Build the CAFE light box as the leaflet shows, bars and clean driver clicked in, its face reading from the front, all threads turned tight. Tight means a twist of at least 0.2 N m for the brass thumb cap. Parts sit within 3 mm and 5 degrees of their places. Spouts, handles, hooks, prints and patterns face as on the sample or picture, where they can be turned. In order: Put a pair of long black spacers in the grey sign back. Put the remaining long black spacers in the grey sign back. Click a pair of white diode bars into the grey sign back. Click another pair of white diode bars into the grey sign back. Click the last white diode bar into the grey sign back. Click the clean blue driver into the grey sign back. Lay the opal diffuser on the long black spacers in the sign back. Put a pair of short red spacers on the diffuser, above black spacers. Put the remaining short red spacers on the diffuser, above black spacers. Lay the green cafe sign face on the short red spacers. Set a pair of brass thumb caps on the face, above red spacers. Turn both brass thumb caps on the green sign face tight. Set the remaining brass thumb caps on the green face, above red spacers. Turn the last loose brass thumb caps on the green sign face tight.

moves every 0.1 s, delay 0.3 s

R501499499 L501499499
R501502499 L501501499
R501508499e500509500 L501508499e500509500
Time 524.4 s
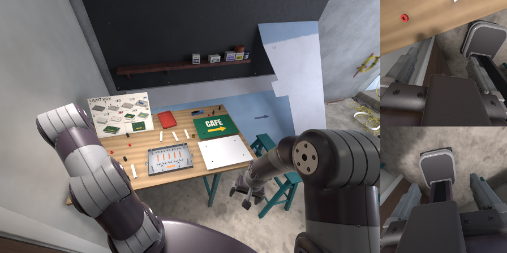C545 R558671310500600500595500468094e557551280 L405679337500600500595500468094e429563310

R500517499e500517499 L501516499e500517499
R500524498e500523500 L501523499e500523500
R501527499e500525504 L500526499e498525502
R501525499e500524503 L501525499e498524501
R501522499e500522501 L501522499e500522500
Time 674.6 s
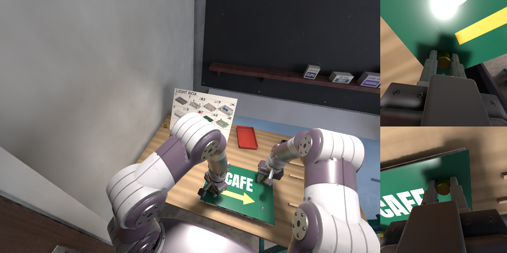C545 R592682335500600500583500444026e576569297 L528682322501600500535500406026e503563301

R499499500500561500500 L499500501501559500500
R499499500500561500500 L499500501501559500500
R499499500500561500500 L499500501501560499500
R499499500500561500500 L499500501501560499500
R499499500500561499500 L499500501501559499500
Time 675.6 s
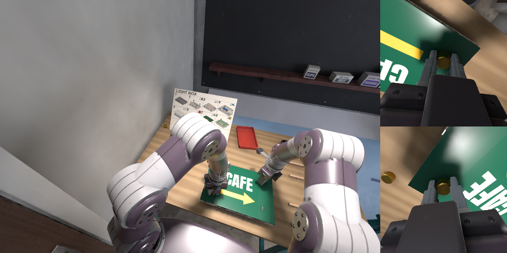C545 R591683335500600500406500467026e576569296 L528682322500600500402500519026e503563302

hold
hold
L499499500500500500500
hold
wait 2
L499499499
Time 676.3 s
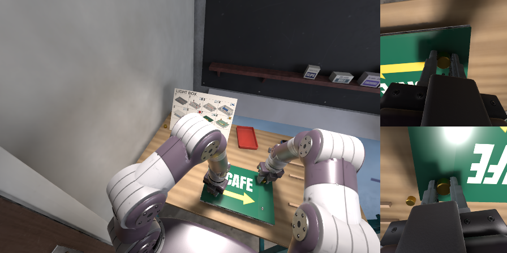C545 R591683335500600500400500510026e576569296 L528682322500600500418500558026e503563301

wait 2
R499499500500500500500
R499499500500495500510 L499499500500495500510
R499499500500473500508 L499500501500474499508
R499500500500451500500 L499500501500452499500
R499500499500441500500 L499500500500441500500
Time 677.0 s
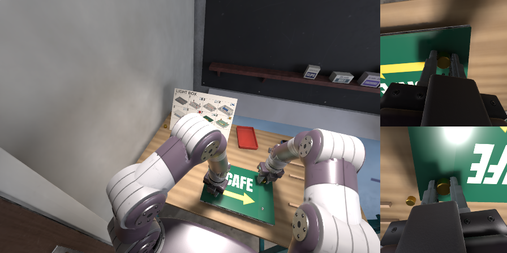C545 R591683335500600500400500508031e576569296 L528682321500600500417500556036e503563301

R499500499500440500500 L500500500500439500500
R499499499500439500500 L500499500500439500500
R499499499500439500500 L499499499500439500500
R499499499500439500500 L499499499500439500500
R499499499500439500500 L499500499500439500500
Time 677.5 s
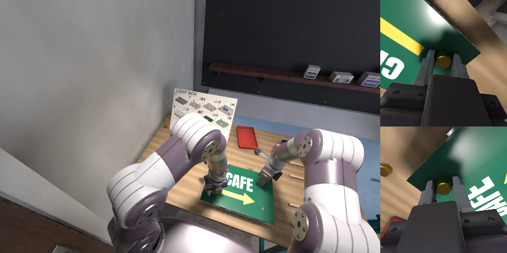C545 R591683335500600500439500421034e576569296 L528683322501600500408501461034e503563301

R499499500500439500500 L500499500500439500500
R499499500500439500500 L500499499499439499500
R499499499500439500500 L499499499499439499500
R500499499500439500500 L499500499500439500500
R500499499500439500500 L499500500500440500500
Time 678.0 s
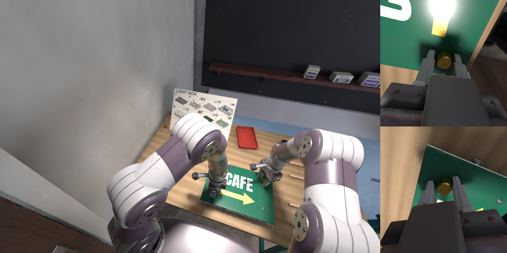C545 R591683335500600500544500410034e576569296 L528682322501600501494501400034e503563301

R499499499499439500500 L499499499500439500500
R499499500500439500500 L499499499499439500500
R499499500500439500500 L500499499499439499500
R499499499500439500500 L499499500500439499500
R499499499500440500500 L499499499500439500500
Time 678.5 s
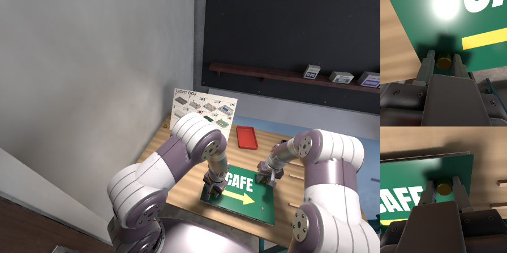C545 R591683335500600500600500499034e576569296 L528682322501600501586500449034e503563301

R499499499500440500500 L499500499500439500500
R500499499500439500500 L500500499500439500500
R500499499500439500500 L499499499500439499500
R499499499500439500500 L499499499500440499500
R499499499500439500500 L499499500499440500500
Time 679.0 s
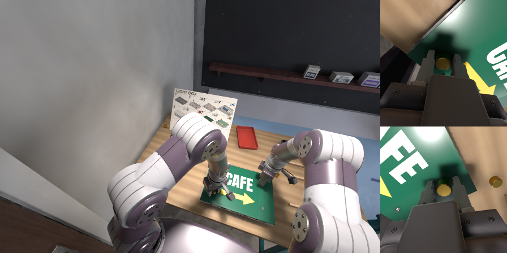C545 R591683335500600500546500589034e576570296 L528683322501600501584499554034e503563301

R499499500500439500500 L499499499499439500500
R499499500500439500500 L500499499500439500500
R499499499500445500500 L500499499500445500500
R499499499501466500500 L499500500500466500500
hold
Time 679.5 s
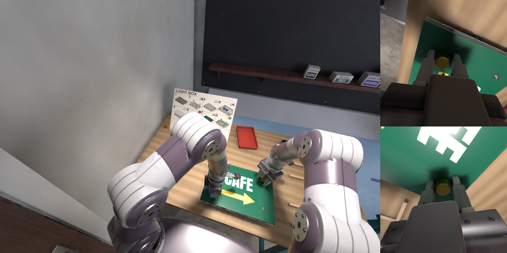C545 R591683335500600500442500581034e576570296 L528682322501600500490500599034e503563301

R500499499500498500500 L499499499501498500500
hold
hold
R499499499500525500486 L500500499500525500486
R499499498500550500500 L500500499500549500500
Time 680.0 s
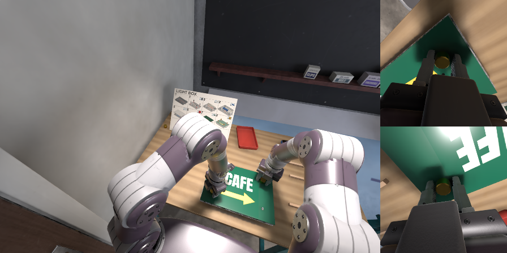C545 R591683335500600500420500560034e576570296 L528682322501600501460499592034e503563301

R499499498500560500500 L499499500500560500500
R499499499500561500500 L499499500500561500500
R499499499500561500500 L499499500500562500500
R499499499500561500500 L499499500500562500490
R499499499500561500490 L499499500500562500500
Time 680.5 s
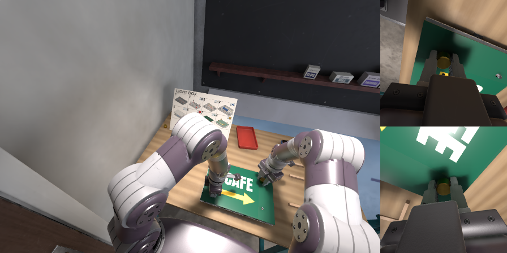C545 R591683334500600500485500599026e576569296 L528683321501600501535499593026e503563301

R499499499500561500500 L499499500500561500500
R499499499500561499500 L499499500501561500500
R499499499500561500500 L499499500501561500500
R499499499500561500500 L499499500500561500500
R499499499500561500500 L500499500500561500500
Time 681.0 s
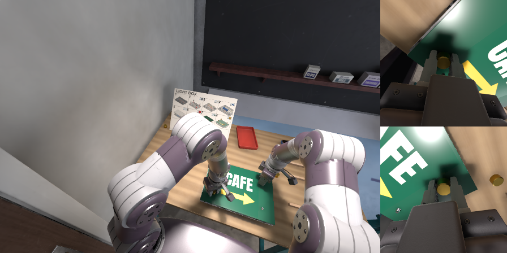C545 R591683334500600500582500558026e576569296 L528683321501600500599499510026e503563301

R499499499500561500500 L500499500501561500500
R499499499500561500500 L500499500501561500500
R499499499500561500500 L500499500501561500500
R499499499500561500500 L500499500501561500500
R499499499500561500500 L500499500501561500500
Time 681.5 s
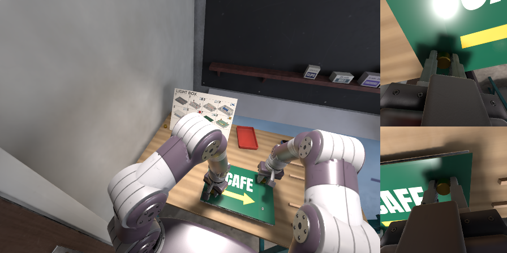C545 R592683334500600500588500453026e576570295 L528683321501600500554500416026e504563301

R499499499500561500500 L500499500501561500500
R499499499500561500500 L500499500501561500500
R499499499500561500500 L500499500501561499500
R499499499500561500500 L500499500501561499500
R499499499500561500500 L500499500501561499500
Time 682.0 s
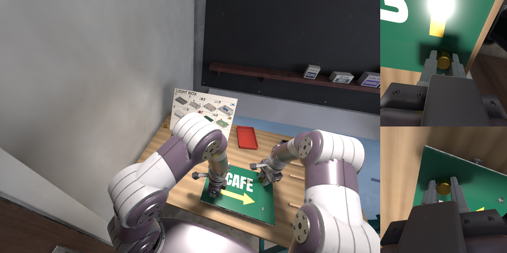C545 R591683334500600501498501400026e576570295 L528683321500600500449500414026e504563301

R499499499500560500500 L500499500501561499500
R499499499500561500500 L500498500501561499500
R499499499500561500500 L500498500501561499500
R499498499500557500500 L500498500501557499500
R499498499500537500500 L500498500501536499500
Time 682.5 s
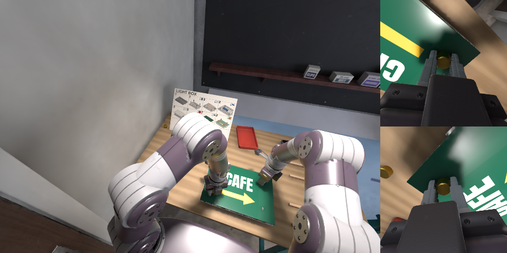C545 R591683334500600501410500457026e576570295 L528683321500600500400500507026e504563301

L500498500501514499500
hold
hold
R499498499500476500510 L499498500500475499510
R499498499500451500508 L499498500500450499508
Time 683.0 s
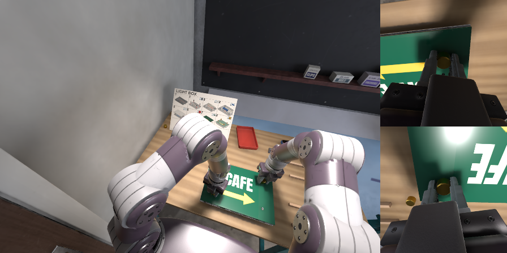C545 R591683334500600500401500510026e576570295 L528683321501600501419500558026e504563301

R499499499500440500500 L499498500500439499500
R499499499500439500500 L499498500500438499500
R499499499500439500500 L499498500499439499500
R499499499500439500500 L499498500499439499500
R499499500500439500500 L499500499499439500500
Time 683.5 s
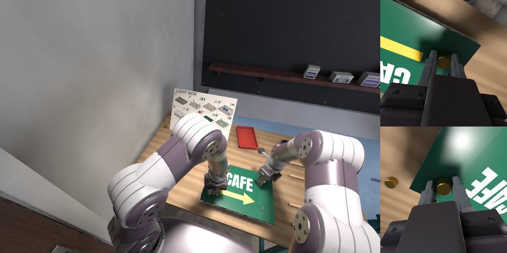C545 R591683334500600501422501437034e576570295 L528683322501600501401501484026e503563301

R499499500500439500500 L499500498500439500500
R500499499500439500500 L500499499500439500500
R499499499500439500500 L499499499500439500500
R499499499500439500500 L499499499499439500500
R499499499500439500500 L499500499499439500500
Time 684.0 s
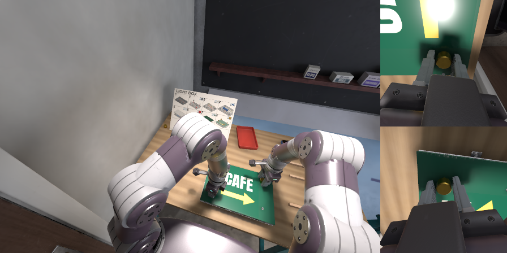C545 R591683334500600501521500402034e576570295 L528682322501600501470501405034e503563301

R500499499500439500500 L499500499500439500500
R500499500500439500500 L499499499500439500500
R499499500500439500500 L500499499500439499500
R499499499500439500500 L499499500500439499500
R499499499500440499500 L499499499500439500500
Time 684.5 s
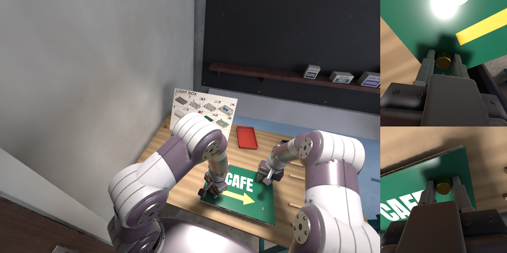C545 R591683334500600500597500475034e576570295 L528683321501600501571500430034e504563301

R499499499500440499500 L499499499499439500500
R499499499500439500500 L500499499499439499500
R499499500500439500500 L499499500500440499500
R500499500500439500500 L499499500500440500500
R499499499500439500500 L499500499500439500500
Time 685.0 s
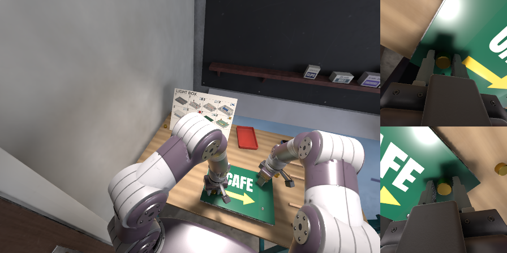C545 R591683334500600500566500575034e576570295 L528682322501600500594499533034e503563301

R499499499500439500500 L500500499500439500500
R499499499500439500500e501498503 L499499499500439500500e500501500
R500499500500439500500 L499499499500439500500
R499499499500443500500 L499499499500443499500
R499499499500464500500 L500500499500464499500
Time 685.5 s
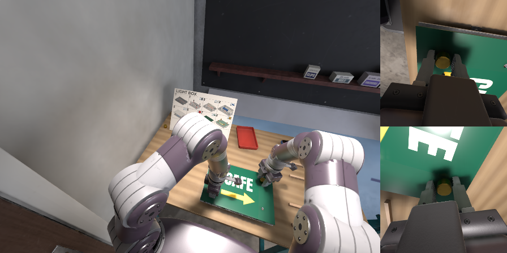C545 R591683334500600500463500593034e576570296 L528683322501600501514499599034e504563301

R499498499500486500500 L499499500500486500500
hold
hold
R500500500501525500486 L500499499500525500486
R500500499501549500500 L500499499500549500500
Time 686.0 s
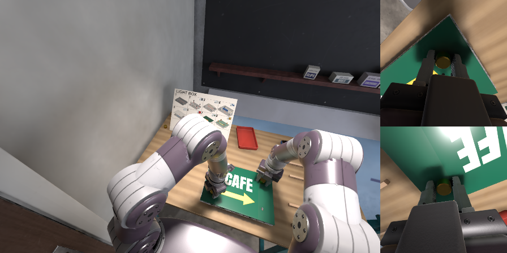C545 R591683334500600500420500560034e576570296 L528683322501600501460500592034e504564301

R499499499500561500500 L500499499500560500500
R499499499500562500500 L500499500501561500500
R499499499500561500500 L499499500501561499500
R499499499500561500490 L499499500500561500500
R499499499500561500500 L499499500500561500490
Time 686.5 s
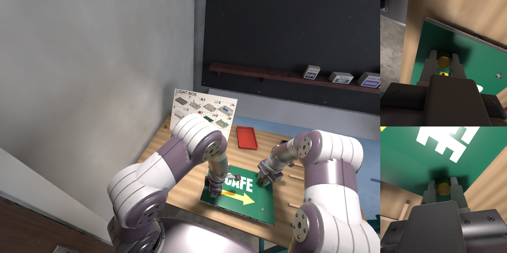C545 R591684334500600500485500599026e576570296 L528683321500600501536499593026e504564301

R499499499500561500500 L499499500501561500500
R499499499500561500500 L499499500501561500500
R499499499500561500500 L499499500501561500500
R499499499500561500500 L499499500501561500500
R499499499500561500500 L499499500501561500500
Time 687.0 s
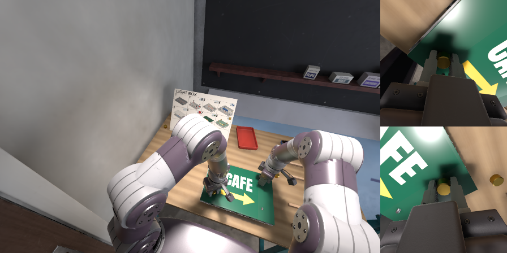C545 R591684334500600500582500557026e576570296 L528683321501600500600499510026e503564301

R499499499500560500500 L499499500501561500500
R499498499500561500500 L499499500501561500500
R499498499500561500500 L499499500501561500500
R499498499500561500500 L499499500501561500500
R499498499500561500500 L499499500501561500500
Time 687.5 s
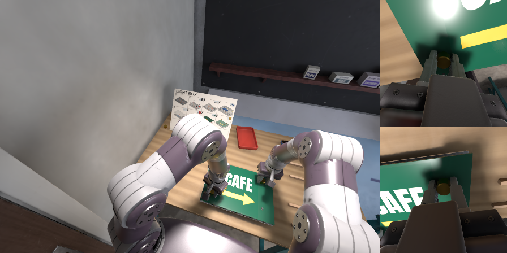C545 R591684334500600500588500453026e576570296 L528683321501600500554500416026e503564301

R499498499500561500500 L499499500501561500500
R499498499500561500500 L499499500501561500500
R499498499500561500500 L499499500501561500500
R499498499500561500500 L499498500501561500500
R499498499500561500500 L499498500501561499500
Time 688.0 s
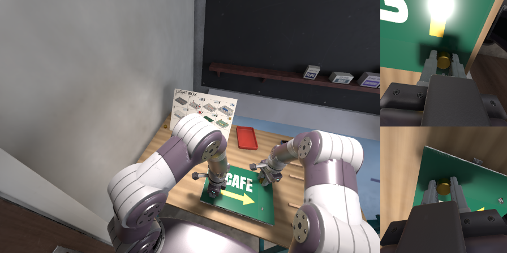C545 R591684334500600500497500400026e576570296 L528683321501600500449500414026e503564301

R499498499500561500500 L499498500501561499500
R499498499500561500500 L499498500501561499500
R499498499500560500500 L500498500501561499500
R499498499500556500500 L500498500501557499500
R499498499500537500500 L500498500501536499500
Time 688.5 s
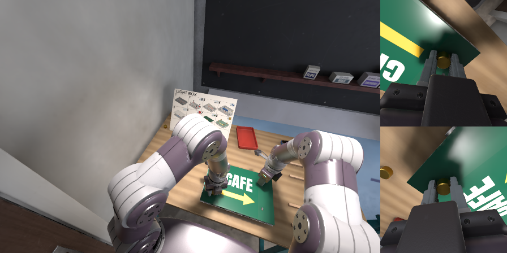C545 R591684334500600500415500448026e576570296 L528683321500600500400500496026e504564301

L500498500501514499500
hold
hold
hold
hold
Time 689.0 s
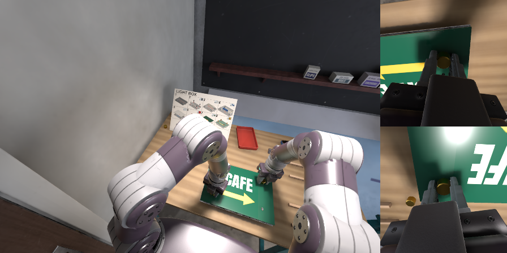C545 R591684334500600500400500510026e576570296 L528684321500600500419500558026e504564301

R499497499
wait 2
R499497499500476500510 L499498500500475499510
R499497499500451500508 L499498500500451499508
R499497499500440500500 L499499499500439500500
R499499499500439500500 L499500499500439500500
R499499499500439500500 L499500499500439500500
R499499499500439500500 L499499499500439500500
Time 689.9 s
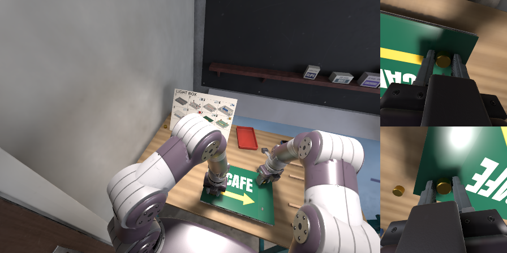C545 R591683334500600500410500456034e576570295 L528683322501600501400501506034e504564301

R499499499500439500500 L499499499500439500500
R499499499500439500500 L499499499500439499500
R499499499500439500500 L499499499499439499500
R499499499500439500500 L499499499499439500500
R500499500499439500500 L500499499499439500500
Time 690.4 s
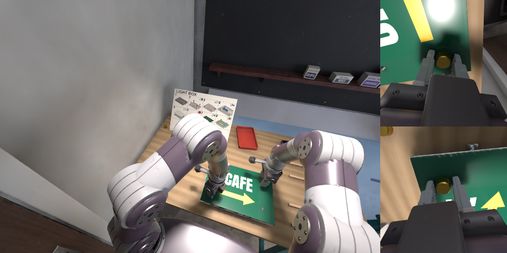C545 R591683334500600501499501400034e576570295 L528683322501600501450501414034e503564301

R500499500499439500500 L500499500500439500500
R499499499500439500500 L499500500500439500500
R499499499500439500500 L499500499500439500500
R499499499500439500500 L499499499500439500500
R499499499500440500500 L499499499500439499500
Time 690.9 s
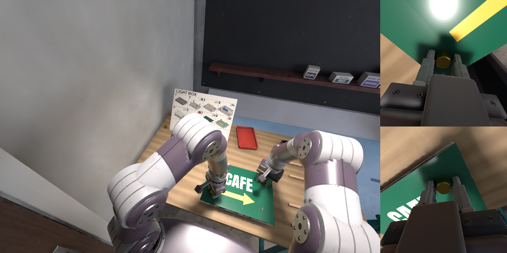C545 R591683334500600500589500454034e576570295 L528683322501600501554500416034e504564301

R499499499500440500500 L499499499500439499500
R499499500500439500500 L499499499499440499500
R499499500500439500500 L500499499499440500500
R500499499500439500500 L500499500500439500500
R500499499500439500500 L499499499500439500500
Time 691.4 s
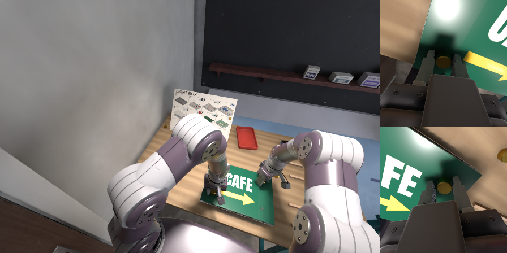C545 R591683334500600500581500559034e576570295 L528683321501600501599499511034e504563301

R499499499500439500500 L499499499500439499500
R499499499500439500500 L499500499500439499500
R499499499500439500500 L499500499500439500500
R499499500500439500500 L499499499499439500500
R499499500500443500500 L500499500500443500500
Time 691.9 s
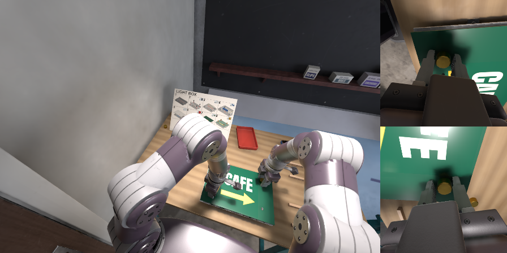C545 R591683334500600500484500599034e576570295 L528683322501600501535499594034e504563301

R500499499500464500500 L499499500500464500500
R500498499500486500500 L499499499500486500500
hold
R499499499
R499499499501505500486 L499500499500505500486
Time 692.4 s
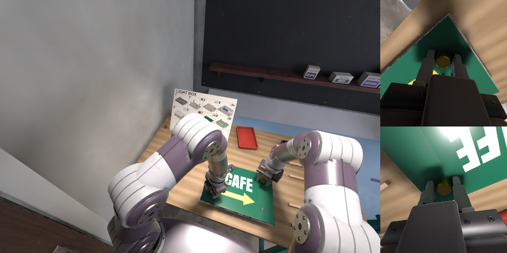C545 R591683334500600500420501560034e576570295 L528683322501600500460500592034e504563301

R499499500501525500500 L499500500500525500500
R499499500500547500500 L500499500501547500500
R500499500500558500500 L500499500501558500500
R500499499500561500500 L500499500500561500500
R500499499500561500500 L500499500500561500490
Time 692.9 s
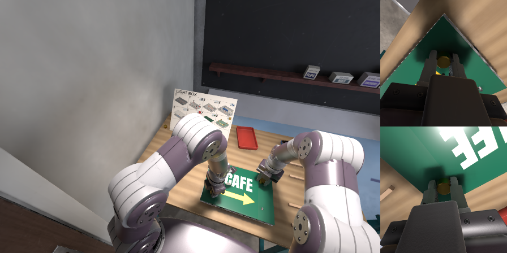C545 R591683334500600500445500583026e576570295 L528683322501600501493500600027e504564301

R500499499500561500490 L499499500500561500500
R500499499500561500500 L499499500500561500500
R500499498500561500500 L499499500501561500500
R500499498500561500500 L499499500501561500500
R500499498500561500500 L499499500501561500500
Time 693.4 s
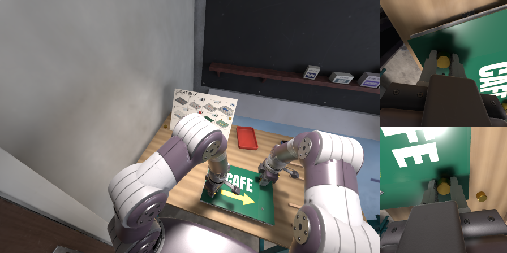C545 R591683335500600500549500587026e576570295 L528683321501600500586499552026e504563301

R500499498500561500500 L499499500501561500500
R499499498500561500500 L499499500501561500500
R499499498500561500500 L499499500501561500500
R499499498499561500500 L499499500501561500500
R499499498499561500500 L499499500501561500500
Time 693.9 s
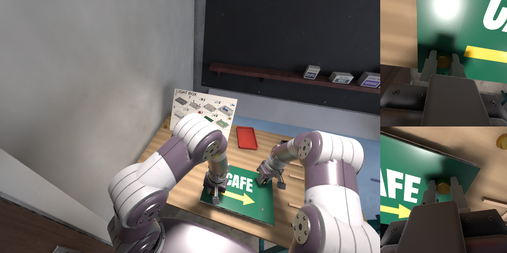C545 R591683335500600501600500495026e576570295 L528683321501600500584500446026e504563301

R498499498500561500500 L499499500501561500500
R498499498500561500500 L499499500501561500500
R498499498500561500500 L499499500501561500500
R498499498500561500500 L499499500501561500500
R498499498500561500500 L499499500501561500500
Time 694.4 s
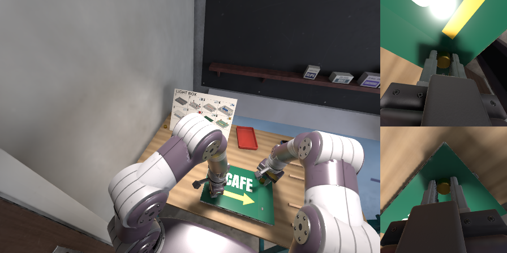C545 R591683335500600501541501409026e576570295 L528683321501600500490500400026e504563301

R498499499500561500500 L499499500501561499500
R498499499500561500500 L499499500501561499500
R498499499500561500500 L499499500501561499500
R498498499500561500500 L499499500501561499500
R498498500500561500500 L500499500501561499500
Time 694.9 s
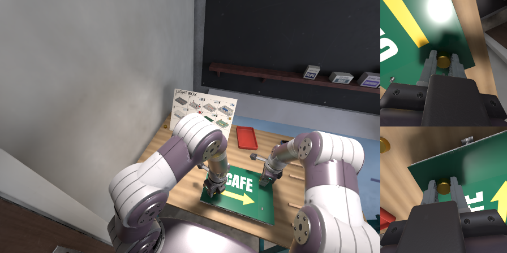C545 R592683334500600501437501423026e576570295 L528683321501600500407500464026e504564302

R498498500500557500500 L500499500501557499500
R499498500500536500500 L500498500501536499500
R499498500500514500500 L500498500501514499500
hold
hold
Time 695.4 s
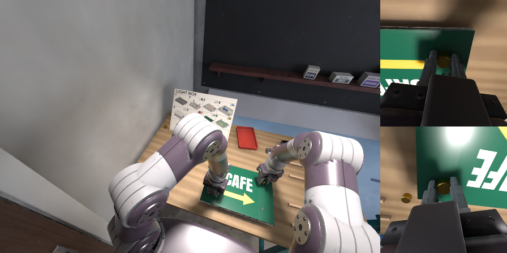C545 R591683334500600500400500508026e576570295 L528683321500600500417500556026e504564301

R499498500500476500510 L499498500500476499510
R499498500500452500508 L499498500500452499508
R499498500500442500500 L499499500500441500500
R499499499500441500500 L499500499500441500500
R499500499500441500500 L499500499500441500500
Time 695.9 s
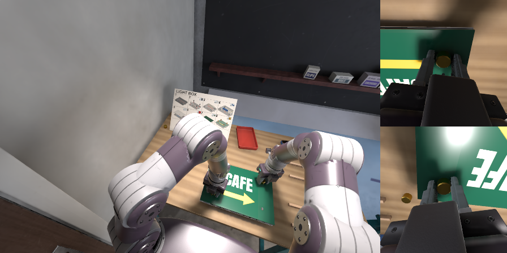C545 R591683335500600501403501478035e575570295 L528683322501600501404501529036e504563301

R499500499499441500500 L499499499499441500500
R499499499499441500500 L499499499499441499500
R499499499500441500500 L499499499500441499500
R499499499500441501500 L499499499500441500500
R499499499500441501500 L499499499499441500500
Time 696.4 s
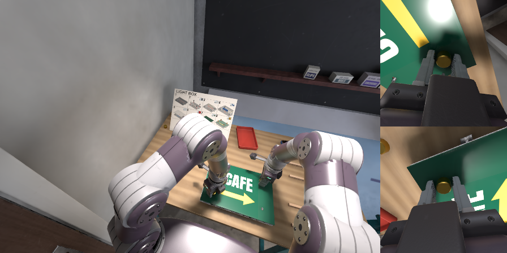C545 R591683335501600500473500404034e575570295 L528683322501600500429501430034e504563302

R500499499500441500500 L499500499499441500500
R500499499500442500500 L499500499500442500500
R499499499500441500500 L500499499500442500500
R499499499500441500500 L500499499500441500500
R499499499500441500500 L499499500499441500500
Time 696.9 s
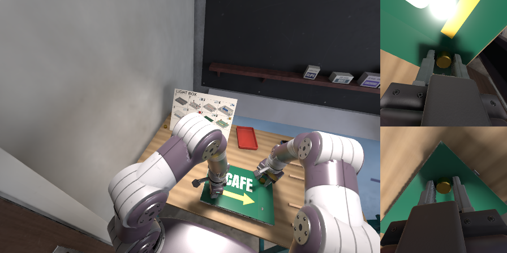C545 R591683334500600500571500430034e576570295 L528683322501600501527500404034e504563301

R499499500500441500500 L499499500499441499500
R499499500500441500500 L499499500500441499500
R499499499500441500500 L499499499500441500500
R499499499500442500500 L499499499500441500500
R500499499500441500500 L500500499500441500500
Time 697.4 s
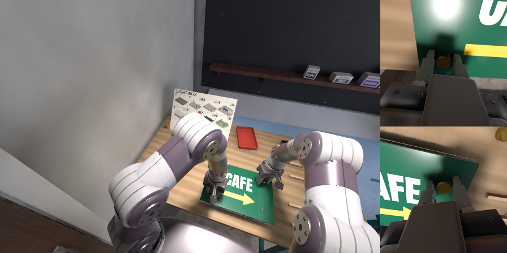C545 R591683334500600500596500529034e576570295 L528683322501600501597499477034e504563302

R500499499500441500500 L499500499500441499500
R499499499500445500500 L499499499500445499500
R499499500501465500500 L499499499500465500500
R499499500501486500500 L499499499500487500500
L499499499500498500500
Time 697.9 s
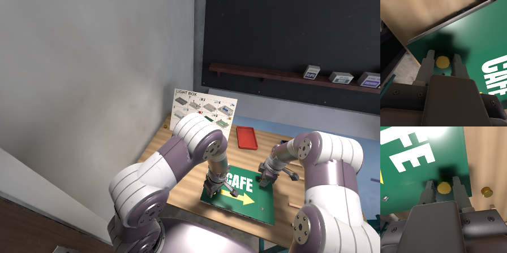C545 R591683334500600500523500597034e576570295 L528683322501600501568499573034e504563301

hold
hold
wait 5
R499500499500520500481 L500499500500521500481
R499500499500541500500 L500500499500543500500
R499499499500550500500 L499500499500553500500
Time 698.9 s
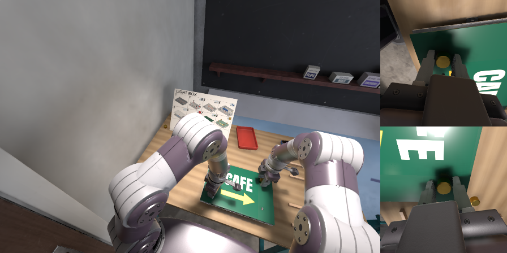C545 R591683334500600500511500599034e576570295 L528683322501600501559499581034e504563301

R499499499500550500500 L500500500500554500500
R499499499500550500500 L500500500500554500500
R499499499500550500500 L499500500500554500500
R499499499499550500500 L499499500500554500500
R499499499499550500500 L499499500501553500500
